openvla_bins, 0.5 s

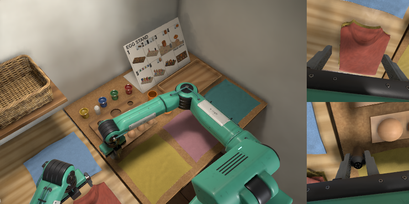R -178 243 1101, -1 61 79, 72 -54 43, 29. L -286 346 872, 0 63 78, 72 -54 44, 110. Base. Camera 1070, 1 -62 -79

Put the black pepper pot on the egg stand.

134 70 109 128 128 128 51 128 128 128 128 128 128 255 128 128 128
